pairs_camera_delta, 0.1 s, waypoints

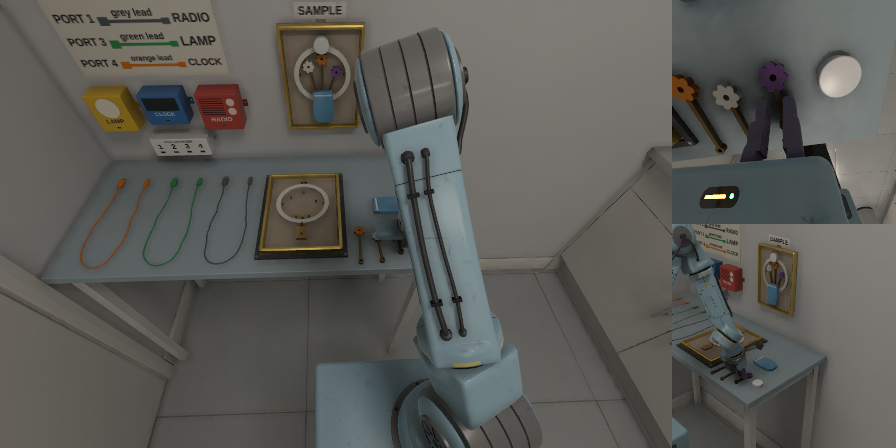R 172 36 797, 0 35 94, 100 -2 0, 15. Camera 671, 0 -62 -78

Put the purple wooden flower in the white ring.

position x=+0 y=+3 z=+8 rotation rx=+0.3 ry=+0.0 rz=+0.0
